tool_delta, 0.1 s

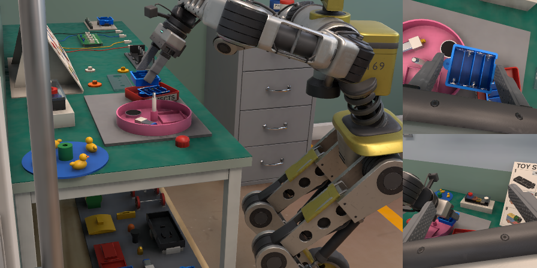R -46 214 1575, -73 7 -68, -67 -22 71, 110. L -125 406 1377, -54 82 -17, -31 -1 95, 75. Base. Camera 514, 1 38 92, 100 -3 0

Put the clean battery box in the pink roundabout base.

R500500500500500500500 L476459463501499500495
